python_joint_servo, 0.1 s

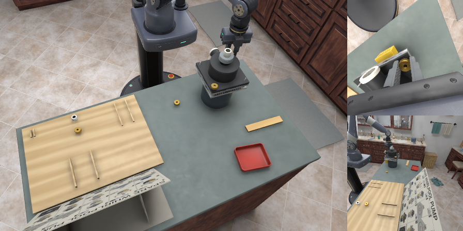R joints -28 29 92 0 59 -140, 435 197 1036, 0 0 -100, 21 98 0, 23. Torso joints 570. Base. Camera 1114 -317 1782, -51 21 -83, 33 94 3
arm.servo_j([-0.483, 0.505, 1.606, -0.002, 1.032, -2.450])
arm.gripper.move(0.023)
torso.move(0.570)
base.move(0.000, 0.000, 0.000)

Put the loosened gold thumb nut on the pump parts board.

arm.servo_j([-0.483, 0.501, 1.600, -0.003, 1.041, -2.876])
arm.gripper.move(0.000)
base.move(0.000, 0.000, 0.001)
